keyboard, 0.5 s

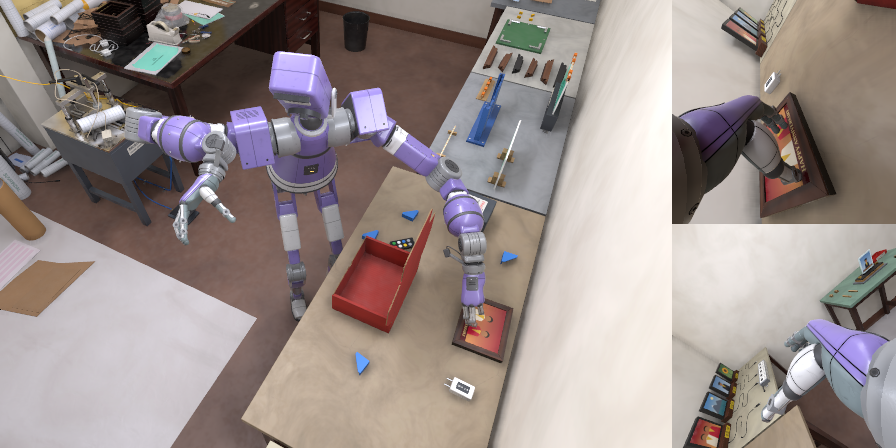R -298 815 660, 45 35 -82, -89 6 -46, 96, tips 15 -12 123, 21 106 124, 4 106 125, -13 107 122. L 434 1235 669, 34 93 -15, 29 4 96, 70, tips 15 -5 125, 24 -89 125, 6 -90 125, -10 -40 66. Base. Camera 1269, 0 77 64, 100 -1 0

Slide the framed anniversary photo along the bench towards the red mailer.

L> a10 f8 w46 e1
